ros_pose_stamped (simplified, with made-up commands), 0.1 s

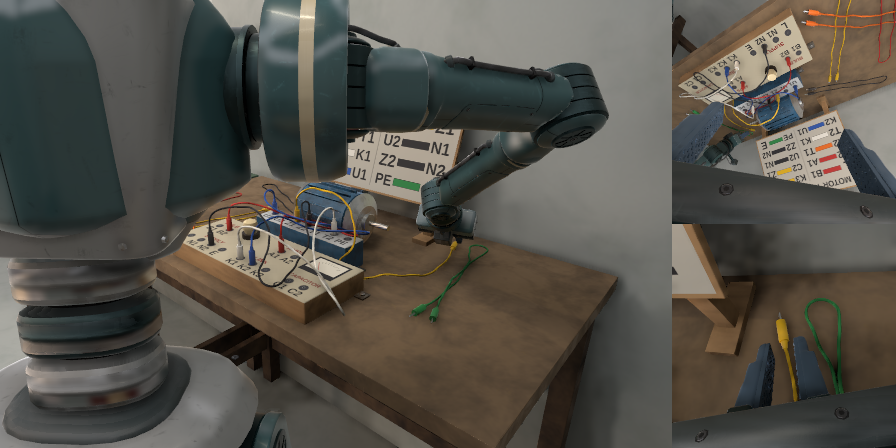R 533 -471 48, 71 -30 -64, -39 -92 0, 20. L 420 182 401, 32 -42 -85, 95 19 26, 110. Base. Camera -429 -255 456, 93 4 -37, 4 -100 0
right_pose: {position: {x: 0.5329, y: -0.4706, z: 0.0482}, orientation: {x: 0.888, y: -0.181, z: 0.415, w: 0.086}}
right_gripper: {position: 0.0202}
left_pose: {position: {x: 0.4203, y: 0.1816, z: 0.4012}, orientation: {x: 0.634, y: 0.724, z: -0.054, w: 0.268}}
left_gripper: {position: 0.1100}
base: {forward: 0.0000, left: 0.0000, turn_left: 0.000}

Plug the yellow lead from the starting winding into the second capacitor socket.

right_pose: {position: {x: 0.5502, y: -0.4779, z: 0.0292}, orientation: {x: 0.888, y: -0.183, z: 0.413, w: 0.085}}
left_pose: {position: {x: 0.4205, y: 0.1817, z: 0.4010}, orientation: {x: 0.634, y: 0.724, z: -0.054, w: 0.268}}
base: {forward: 0.0001, left: 0.0001, turn_left: 0.000}
